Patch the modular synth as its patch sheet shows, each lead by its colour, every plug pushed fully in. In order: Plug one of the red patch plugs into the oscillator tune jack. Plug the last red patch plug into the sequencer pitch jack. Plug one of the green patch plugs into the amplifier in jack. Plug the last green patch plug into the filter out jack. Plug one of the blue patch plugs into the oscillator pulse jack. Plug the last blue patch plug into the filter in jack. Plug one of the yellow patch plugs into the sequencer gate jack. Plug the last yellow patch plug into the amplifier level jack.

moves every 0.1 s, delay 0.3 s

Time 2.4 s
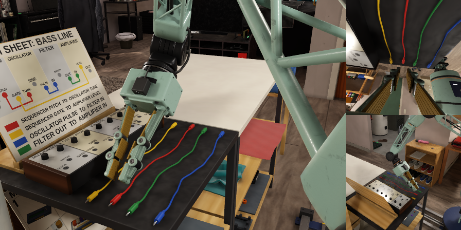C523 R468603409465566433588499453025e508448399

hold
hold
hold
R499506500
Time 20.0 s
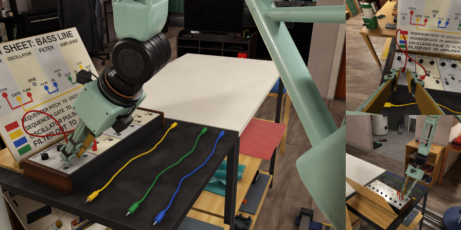C523 R438600429444576532550500586025e493420376

R516483497503485488500
R519486501505481483500
R520488504506480480500
R521490508508480479500
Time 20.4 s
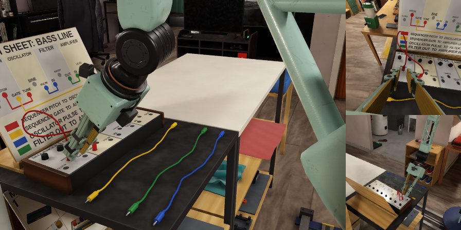C523 R441595427446578531547497588025e496415372

R524491511509480478500
R526492516511482477500
R527493519512483477500
R530495521512483477500
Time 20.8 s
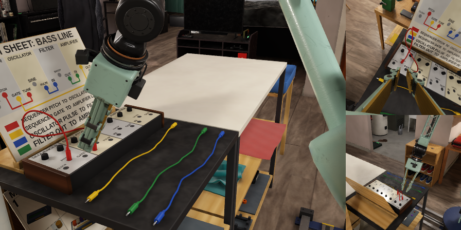C523 R450590428459588525516480597025e498407363

R532496524511485477500
R526497521508490482500
R518497515505494487500
R514497512503496489500
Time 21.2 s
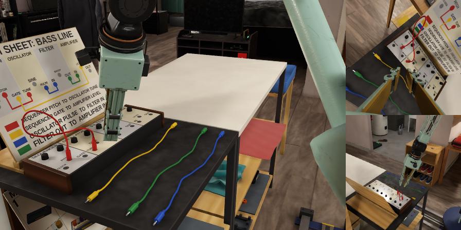C523 R462587436480593532480465591025e496404358

R513498512503496490500
R513499513503496491500
R520499518504494488500
R532499527504491482500
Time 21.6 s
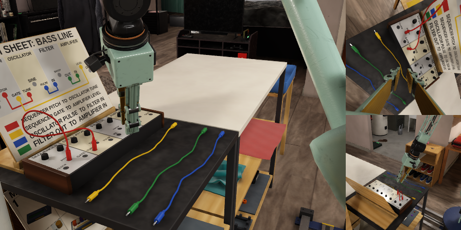C523 R472586444495592538460463584025e495404359

R540501535505489478500
R543502537507489477500
R543503538509489478500
R542506538509490479500
